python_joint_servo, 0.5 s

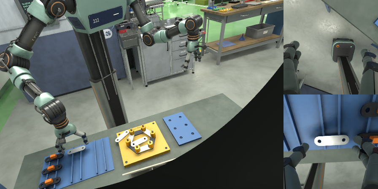R joints -28 49 96 46 -66 126, 281 -480 52, 0 0 -100, -51 -86 0, 95, tips 0 -57 146, 12 55 147, -12 55 147. L joints 18 4 97 4 -115 91, 497 260 210, 0 0 -100, 0 -100 0, 126, tips 0 75 145, 12 -74 147, -12 -74 147. Torso joints 945. Base. Camera 937 -578 680, -61 55 -58, 73 67 -14
right.servo_j([-0.485, 0.854, 1.671, 0.811, -1.151, 2.194])
right.gripper.move(0.095)
right.move_thumb(0.000, -0.057, 0.146)
right.move_index(0.012, 0.055, 0.147)
right.move_middle(-0.012, 0.055, 0.147)
left.servo_j([0.312, 0.074, 1.692, 0.078, -2.005, 1.581])
left.gripper.move(0.126)
left.move_thumb(0.000, 0.075, 0.145)
left.move_index(0.012, -0.074, 0.147)
left.move_middle(-0.012, -0.074, 0.147)
torso.move(0.945)
base.move(0.000, 0.000, 0.000)

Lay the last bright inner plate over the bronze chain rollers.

right.servo_j([-0.427, 0.757, 1.564, 0.763, -1.136, 2.093])
right.move_index(0.012, 0.056, 0.147)
right.move_middle(-0.012, 0.056, 0.147)
